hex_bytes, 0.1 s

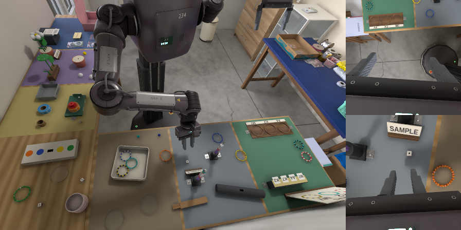R 134 722 316, 13 92 -38, -93 -1 -37, 29. L 470 338 741, 7 90 -42, -100 8 -1, 110. Base. Camera 794, 7 82 56, 100 -8 0

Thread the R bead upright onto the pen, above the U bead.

7C68198257C68298A9BBB800800800800800800000800800800
